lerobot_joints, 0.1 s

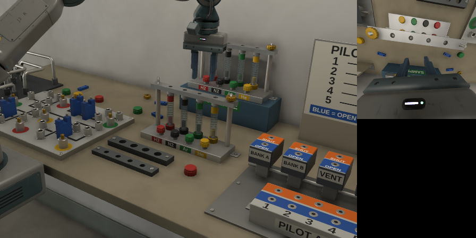R joints 5 48 -54 67 38 82 113, 576 -328 1036, 0 0 -100, -22 98 0, 40. Torso joints 490. Base. Camera -357 -849 1369, 77 49 -40, 55 -84 3
{"j1.pos": 5.1, "j2.pos": 47.9, "j3.pos": -54.4, "j4.pos": 67.4, "j5.pos": 37.6, "j6.pos": 82.0, "j7.pos": 113.0, "grip.pos": 36, "t1.pos": 490.1, "forward.pos": 0.0, "left.pos": 0.0, "turn_left.pos": 0.0}

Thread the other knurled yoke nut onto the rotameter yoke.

{"j1.pos": 1.2, "j2.pos": 46.0, "j3.pos": -48.7, "j4.pos": 70.2, "j5.pos": 33.7, "j6.pos": 78.0, "j7.pos": 93.9, "grip.pos": 36, "t1.pos": 490.1, "forward.pos": 0.0, "left.pos": 0.0, "turn_left.pos": 0.0}
